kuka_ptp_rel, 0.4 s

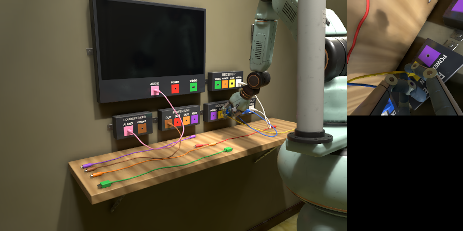R joints 21 38 127 -29 -33 10, 509 -135 890, 67 1 -75, 75 0 67, 16, tips 0 28 102, 10 2 146, -10 1 146. Torso joints 312. Base. Camera -368 763 1171, 81 -54 -22, -56 -83 -1

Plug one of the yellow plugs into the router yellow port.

PTP_REL {A1 -0.96, A2 1.05, A3 -3.57, A4 -0.72, A5 2.47, A6 1.92}
GRIP(24.1)
SET_index({index_x -2.5, index_y 10.9, index_z 2.7})
SET_middle({middle_x 2.5, middle_y 10.7, middle_z 1.8})
SET_base({forward -0.3, left 0.0, turn_left -0.02})
